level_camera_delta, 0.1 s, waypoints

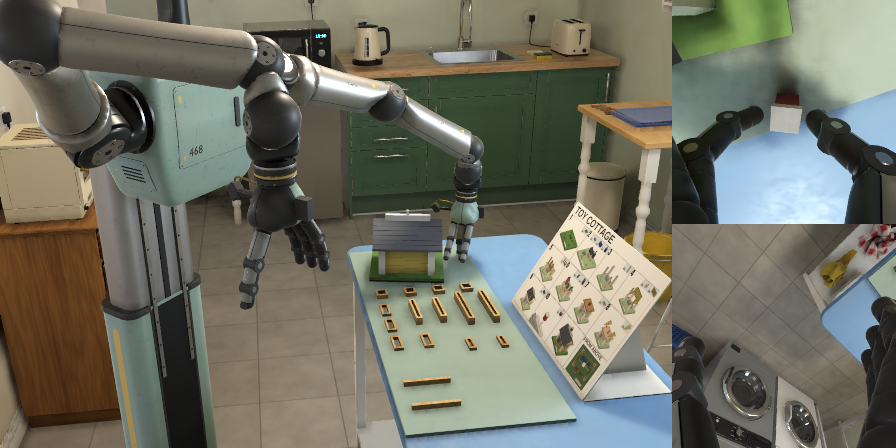R -92 480 948, 0 100 0, 57 0 82, 126, tips 0 -75 145, 23 74 147, 0 74 147, -23 74 147. L 337 880 1884, -3 100 -6, 39 6 92, 33, tips 0 27 145, 23 -100 131, 0 -24 146, -23 -100 131. Base. Camera 1722, -1 39 92, 100 3 0

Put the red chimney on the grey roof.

R499500501500500500500 L500507501500500500495t500497500i500497498m500503500r500498498 B500500500
